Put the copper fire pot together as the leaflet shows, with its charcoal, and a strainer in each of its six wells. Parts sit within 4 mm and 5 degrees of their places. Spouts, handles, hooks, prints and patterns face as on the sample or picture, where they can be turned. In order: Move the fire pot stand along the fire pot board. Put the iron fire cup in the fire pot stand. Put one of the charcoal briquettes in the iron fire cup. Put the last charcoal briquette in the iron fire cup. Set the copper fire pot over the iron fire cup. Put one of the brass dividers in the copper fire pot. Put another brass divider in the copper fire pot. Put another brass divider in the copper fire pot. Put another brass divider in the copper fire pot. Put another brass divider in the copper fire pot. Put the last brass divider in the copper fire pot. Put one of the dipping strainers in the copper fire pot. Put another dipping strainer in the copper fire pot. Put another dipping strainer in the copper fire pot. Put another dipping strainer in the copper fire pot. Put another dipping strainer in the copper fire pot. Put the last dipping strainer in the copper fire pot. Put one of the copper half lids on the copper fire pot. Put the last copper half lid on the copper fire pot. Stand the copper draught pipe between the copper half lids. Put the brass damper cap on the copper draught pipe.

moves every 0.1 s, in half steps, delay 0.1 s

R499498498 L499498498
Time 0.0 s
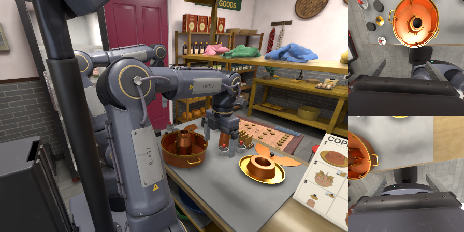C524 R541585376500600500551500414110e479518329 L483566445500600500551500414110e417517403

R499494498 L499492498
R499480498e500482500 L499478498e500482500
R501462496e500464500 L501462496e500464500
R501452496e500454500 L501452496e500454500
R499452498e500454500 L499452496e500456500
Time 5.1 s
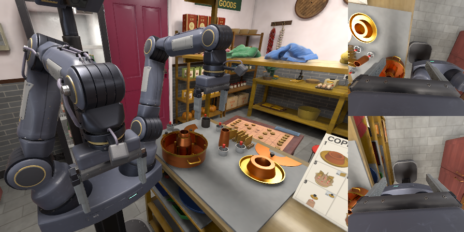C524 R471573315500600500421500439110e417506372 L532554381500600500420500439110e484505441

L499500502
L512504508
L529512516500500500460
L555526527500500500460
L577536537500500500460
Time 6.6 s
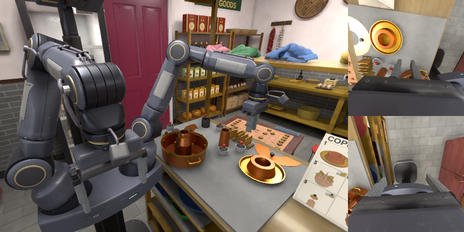C524 R471573316500600500421500439110e417506372 L583584404499600500420500439024e507509425

L573570536
L571574536
L570582533
L563586529
L551592524
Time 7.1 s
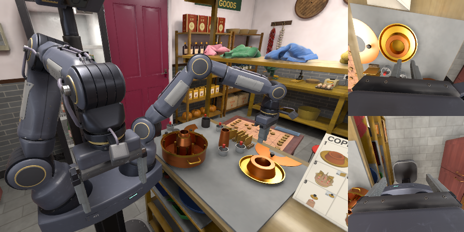C524 R471573316500600500421500439110e417506372 L602604414499600500420500440024e526520420

L542594520
L527594514
L516588509
L505568503
L500546500
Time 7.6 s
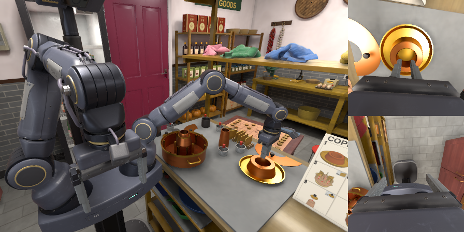C524 R471573316500600500421500439110e417506372 L611628418499600500420500440024e539535420

L496526499
L496514499
hold
L498500501
hold
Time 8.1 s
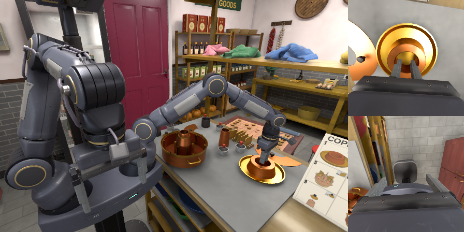C524 R471573316500600500421500439110e417506372 L611633418500600500420500439024e541538419

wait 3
L496496499
L494494498
hold
hold
L498498501
hold
L496502501
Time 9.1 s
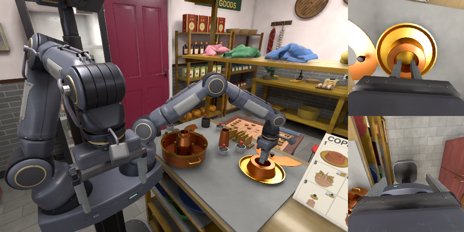C524 R471573316500600500421500439110e417506372 L611633417500600500420500439024e541537419

L491510502
L489520501
L494528500
L496530499
L498532499
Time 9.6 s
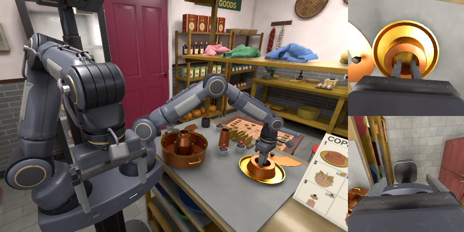C524 R471573316500600500421500439110e417506372 L610638418500600500420500439024e542538419

L498528501
L498526501
L498514501498500499512
hold
L498500501
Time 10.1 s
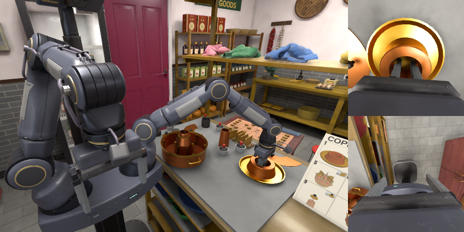C524 R471573316500600500421500439110e417506372 L610644418500600500420500439024e544542419

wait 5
L496498499500500500526
L496496499
L496494499
L496490499
L496484499
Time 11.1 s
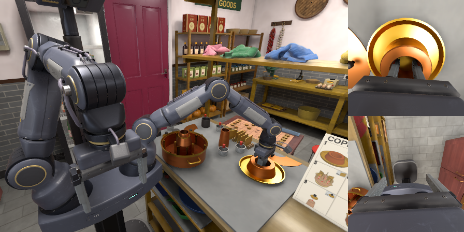C524 R471573316500600500421500439110e417506372 L610644418500600500420500439034e544542420

L494476498
L482458491
L467440483
L450432470
L432442461501500498500
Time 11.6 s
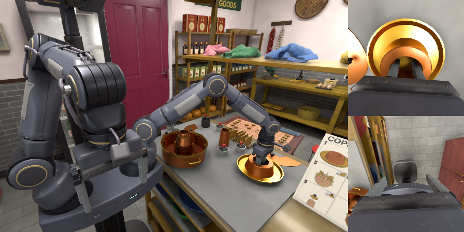C524 R471573316500600500421500439110e416506372 L605639415500600500420499439034e541538419

L419460453
L417466453
L417474453
L417480455
L419486455
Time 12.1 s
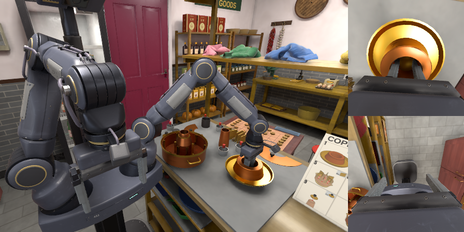C524 R471573316500600500421500439110e416506372 L585634404500600500421500439034e529523417

L421492456
L429498462
L444504470
L463508482
L478512488
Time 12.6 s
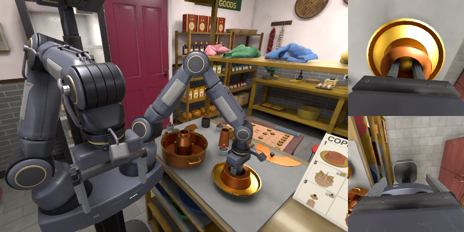C524 R471573316500600500421500439110e416506372 L568637394500600500421500439034e522517415

L491506495
L494498498
hold
L496486501
hold
hold
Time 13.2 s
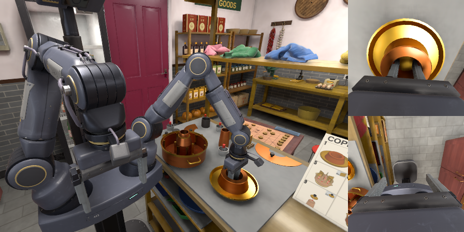C524 R471573316500600500421500439110e416506372 L567641393500600500421500439034e524519413

L498486499
L498494499
L496502499
L496506501
L498504501
L498498501
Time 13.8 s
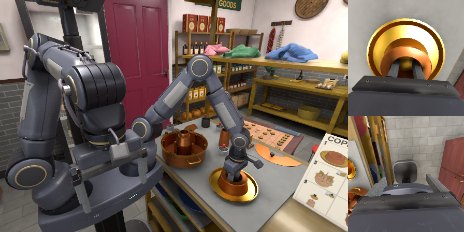C524 R471573316500600500421500439110e416506372 L567644393500600500420500439034e526520412

L498500501
hold
hold
L498500501500500500490
hold
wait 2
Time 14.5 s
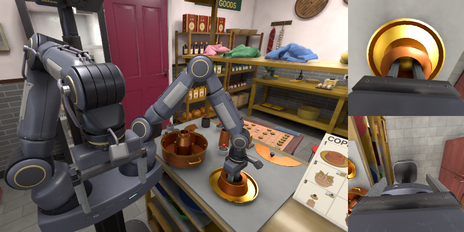C524 R471573316500600500421500439110e417506372 L567644393500600500420500439034e526521412

L496500499
hold
hold
hold
L498478501
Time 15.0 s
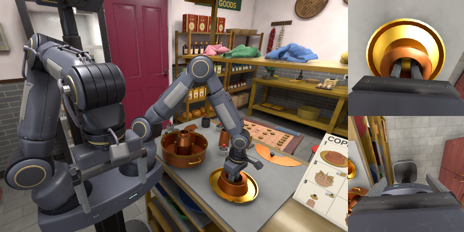C524 R471573316500600500421500439110e417506372 L567645393500600500420500439024e527521412

L498456501
L498424501
L495406509
L495408540
L494428575500500500540
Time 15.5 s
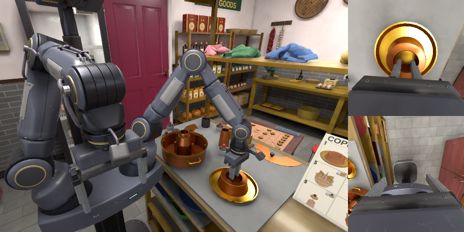C524 R471573316500600500421500439110e417506372 L567631394500600500420500439024e519515416

L494452600500500500540
L494464608500500500540
L492474614500500500540
L492478614502500501540
L494482616502500501530
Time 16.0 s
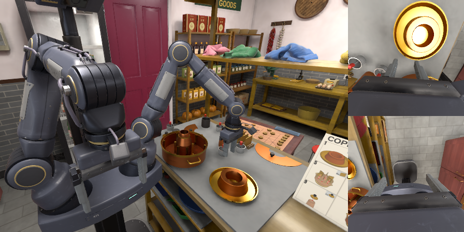C524 R471573316500600500421500439110e417506372 L566619418500600499420500440053e507509427

L494484616
L493486618
L492488614
L492492614
L494496614
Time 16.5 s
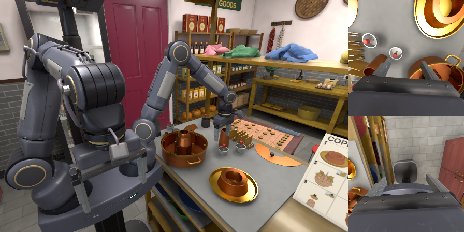C524 R471573316500600500421500439110e417506372 L565615448500600500420500439083e505509431

L493498618
L494498614
L492500616
L494502616
L492502614
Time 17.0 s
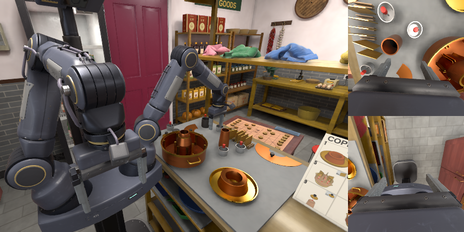C524 R471573316500600500421500439110e417506372 L563615477500600500420500440083e513514435

L494500616
L494500616
L494502614
L492502616
L492502614
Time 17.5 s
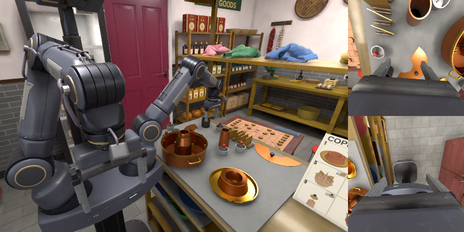C524 R471573316500600500421500439110e417506371 L562616507500600500420500440083e523526447

L494504614
L495510612
L493526602
L495540579501500498500
L499544543
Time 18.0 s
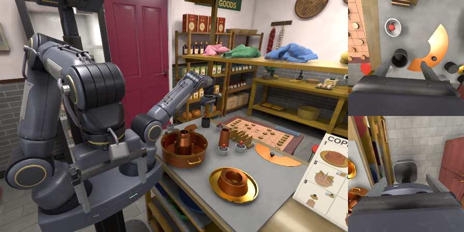C524 R471573316500600500421500439110e417506371 L561619536499600500420499440083e525547467

L498540516
L500526500
L499516498
hold
hold
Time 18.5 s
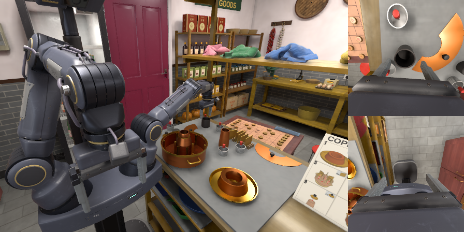C524 R471573316500600500421500439110e417506371 L561628542500600500420500440083e525556473

hold
hold
hold
L501498498
hold
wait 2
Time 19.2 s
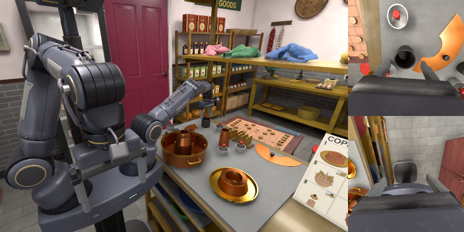C524 R471573316500600500421500439110e417506371 L561628542500600500420500440083e525556473

L502510499
L506520500
L506528500
L501526498
L499514498
hold
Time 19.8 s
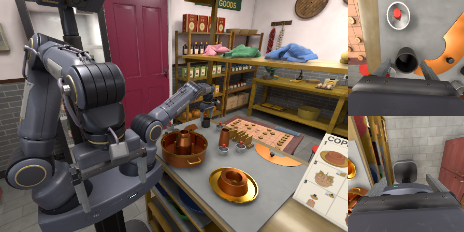C524 R471573316500600500421500439110e417506371 L562633542500600500420500440083e526559474

L498498499
L498500499500500500467
hold
hold
hold
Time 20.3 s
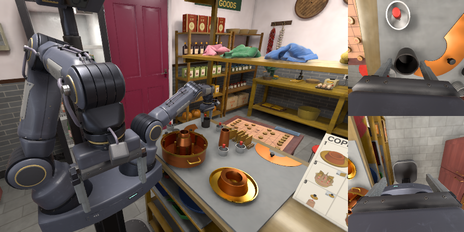C524 R471573316500600500421500439110e417506371 L562634542500600500420500440070e526560474

hold
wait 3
L497478497
L496456491
L496428470
L493416442
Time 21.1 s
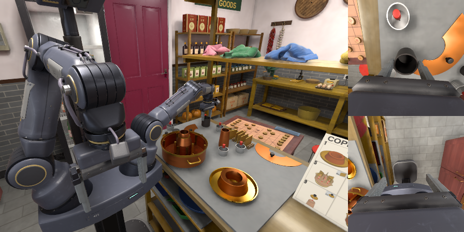C524 R471573316500600500421500439110e417506371 L562631541500600500420500440065e526557473

L492422415
L490442398
L489462387
L488472383
L489476381
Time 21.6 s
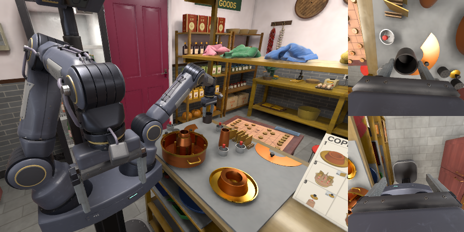C524 R471573316500600500421500439110e417506371 L561616523500600500420501440065e524532455

L490476383
L490476381
L492478384
L494480384
L496482383
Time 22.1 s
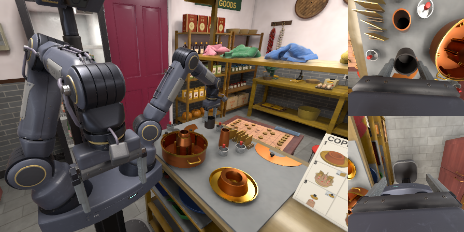C524 R471573316500600500421500439110e417506372 L558611493500600500420500440065e512514438

L495484381
L496488383
L501490382
L503492383
L502496385
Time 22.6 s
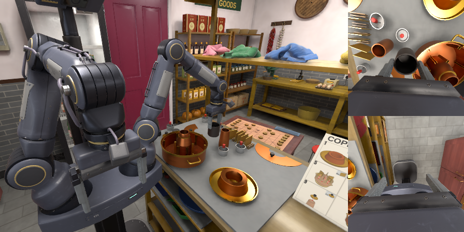C524 R471573316500600500421500439110e417506372 L558608462500600500420500440065e497506432

L505498381
L506496384
L510496385
L513496383
L515496384
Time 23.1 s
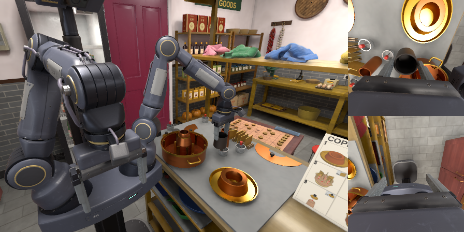C524 R471573316500600500421500439110e417506372 L560607429500600500420500440065e495505432

L517496384
L519500385
L519514397
L518528412
L512538449
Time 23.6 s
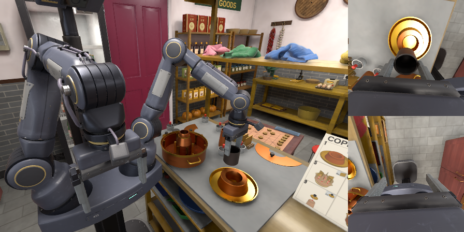C524 R471573316500600500421500439110e417506372 L565608402500600500420500440065e505508428

L503536480
L498526499
L498514501
hold
hold
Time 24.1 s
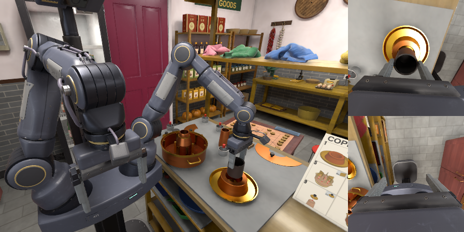C524 R471573316500600500421500439110e417506372 L567617393500600500420500440065e512511424

hold
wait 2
L496496501
L495496503
hold
hold
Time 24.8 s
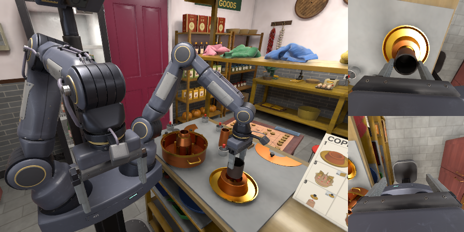C524 R471573316500600500421500439110e417506372 L567617393500600500420500440065e512511424

hold
L496506499
L496518499
L496528501
L498530501
L498536501
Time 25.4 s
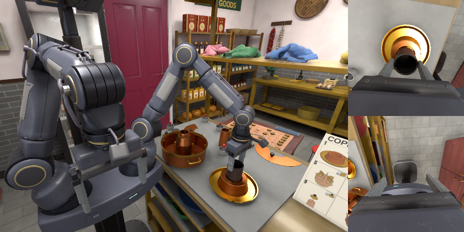C524 R471573316500600500421500439110e417506372 L567621393500600500420500440065e514512423

L498538501
L498538501
L498528499
L496520499
L496508501
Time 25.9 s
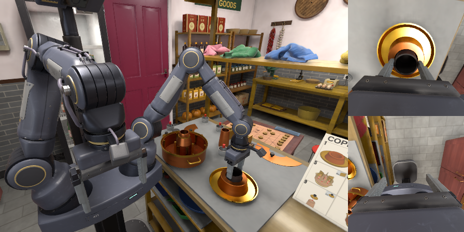C524 R471573316500600500421500439110e417506372 L567631393500600500420500439065e520516420

L498502501
hold
L498496499
hold
L496498499500500500515
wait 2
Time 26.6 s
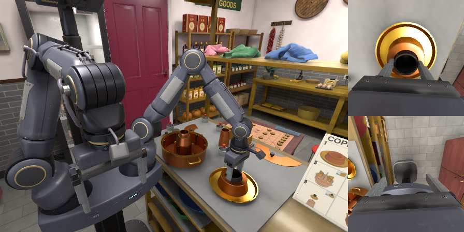C524 R471573316500600500421500439110e417506372 L567633393500600500420500439065e521516420

L498498501
hold
hold
hold
hold
L498480499
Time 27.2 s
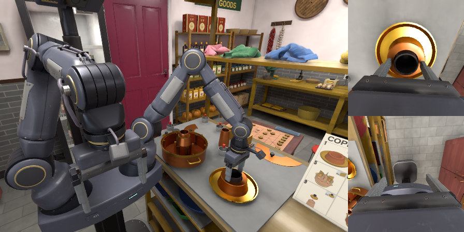C524 R471573316500600500421500439110e417506372 L567633393500600500420500439080e521516420

L495458503
L486434523501496498500
L472426549500492500490
L460430572500490500500
L452442586500488500500
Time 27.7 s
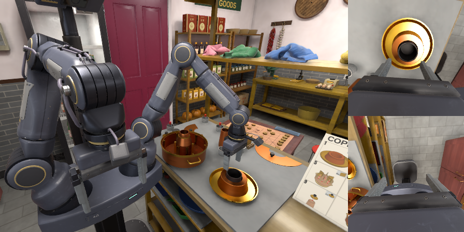C524 R471573316500600500421500439110e417506372 L564620400500600500423500437080e512511424

L448456594500486500500
L447462598500486500500
L447470598500486500500
L446472599502486501500
L444476601501486502500
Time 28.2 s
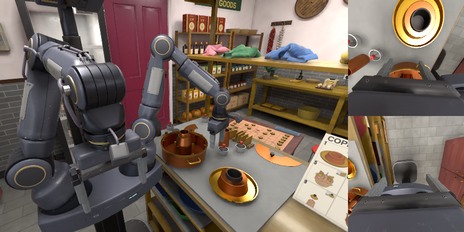C524 R471573316500600500421500439110e417506372 L551610424501600499431500428070e490504433

L444480599499486502500
L444484601500486500500
L446488601502486501500
L446490601502486501500
L446492601502488501500
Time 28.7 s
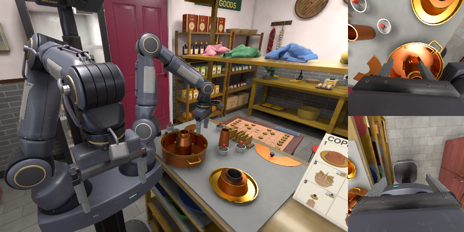C524 R471573316500600500421500439110e417506372 L537606450500600500440500420070e476502434

L446498601502488501500
L446502601500486500500
L446506599500486500500
L445508603502486501500
L446516601502486501500
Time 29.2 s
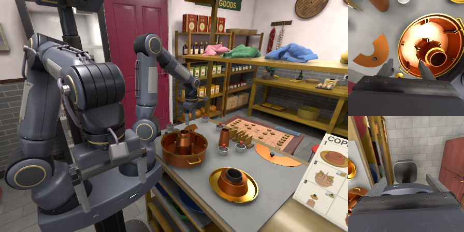C524 R471573316500600500421500439110e417506372 L524606476500600499450499413070e476502433

L447522596500486500500
L449530596500486500500e655542500
L449538596502488501500
L453554589502488501500
L458568580502488499500
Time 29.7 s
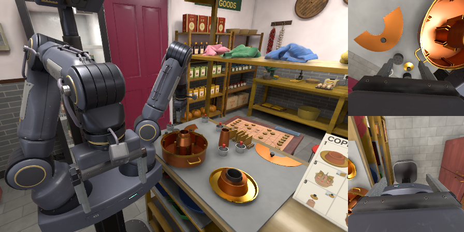C524 R471573316500600500421500439110e417506372 L511614501500600499461499408070e506510434

L468580556502488499500
L479582532502490499500
L491570512500494500500
L497550503
L500528500
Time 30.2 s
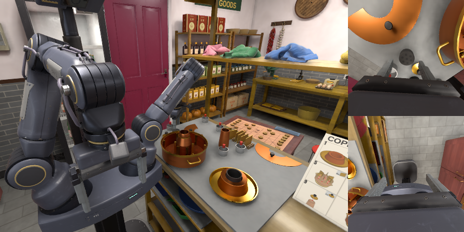C524 R471573316500600500421500439110e417506371 L505633512500600499469499405070e523528450

L499514498
L499506498
hold
hold
hold
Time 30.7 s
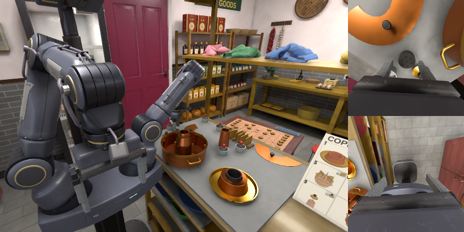C524 R471573316500600500421500439110e417506372 L505636511500600500469500405070e524530452

hold
hold
L501498498
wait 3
L495506497
L493514494
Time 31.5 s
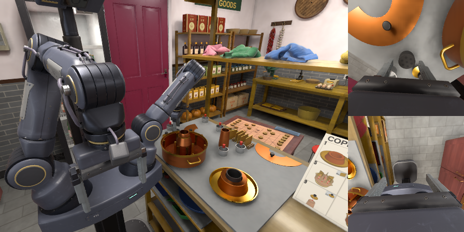C524 R471573316500600500421500439110e417506372 L506636511500600500469500405070e524530452

L493520496
L496518499
hold
hold
hold
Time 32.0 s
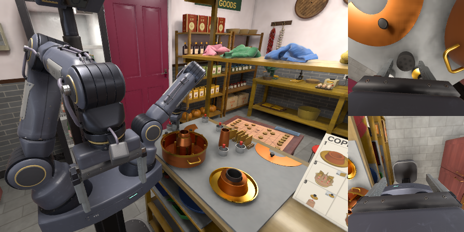C524 R471573316500600500421500439110e417506372 L505640511500600500468500405070e525532454

L498500499500500500470
hold
hold
hold
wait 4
L499480498e501492490
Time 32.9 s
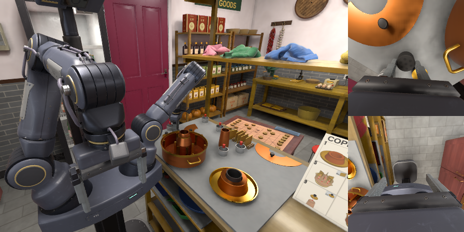C524 R471573316500600500421500439110e417506372 L505640511500600500468500405051e525532454

L501460496e496480478
L506432485e482456458
L512414470e468438442
L524406450e454424425
L532416436500500500500
